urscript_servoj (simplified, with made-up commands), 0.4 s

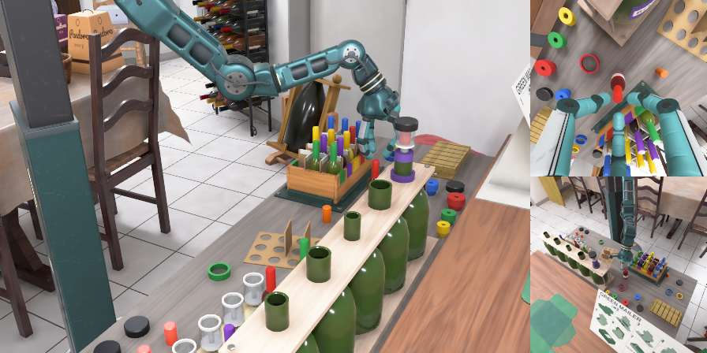R joints 25 39 68 -15 -70 -157, 580 -268 170, 0 0 -100, -67 74 0, 29, tips 0 -23 152, 20 12 152, -19 11 152. Torso joints 690. Base. Camera -242 -1294 751, 41 80 -44, 88 -47 -4
servoj([0.4433, 0.6765, 1.1814, -0.2649, -1.2134, -2.7429])
rq_move(204)
set_thumb([0.000, -0.023, 0.152])
set_index([0.020, 0.012, 0.152])
set_middle([-0.019, 0.011, 0.152])
set_torso([0.690])
set_base([0.000, 0.000, 0.0000])

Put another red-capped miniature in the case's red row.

servoj([0.4405, 0.6711, 1.1037, -0.2760, -1.1349, -2.7164])
set_middle([-0.020, 0.011, 0.152])
set_base([0.000, 0.000, -0.0003])
